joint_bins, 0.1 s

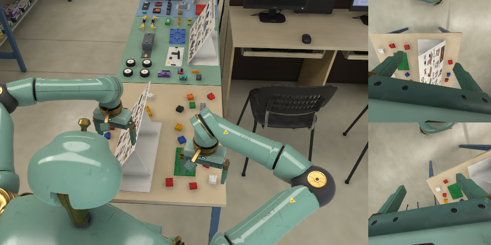R joints 113 45 -94 120 -109 112 -142, 375 -171 390, 0 0 -100, 0 100 0, 110. L joints 117 34 -106 102 139 -101 95, 451 149 375, 0 0 -100, 0 100 0, 110. Torso joints 424. Base. Camera -232 -293 1213, 68 21 -70, 29 -96 0

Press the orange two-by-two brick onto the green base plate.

128 128 128 128 128 128 128 255 128 128 128 128 128 128 128 255 128 127 115 134
